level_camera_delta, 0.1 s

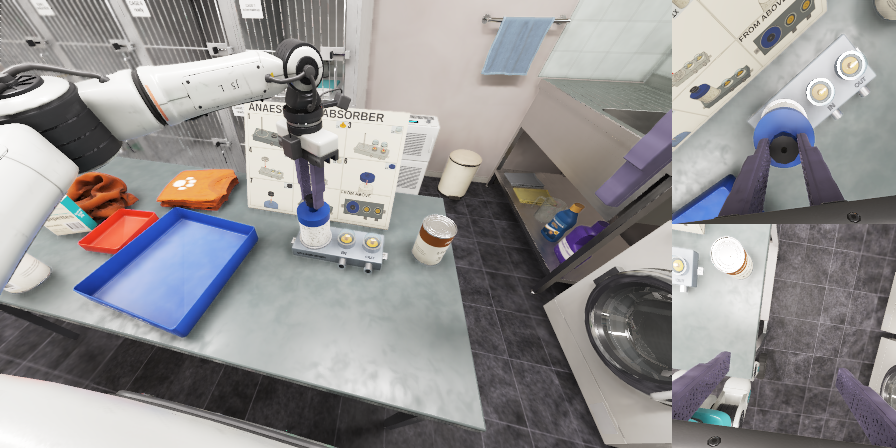R 371 149 182, 0 100 0, 98 0 -21, 128. L -55 332 412, 1 100 1, 70 0 -72, 33. Base. Camera 504, 0 71 70, 100 0 0

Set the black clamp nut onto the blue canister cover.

R500500500 L500501499500500500515 B500500500
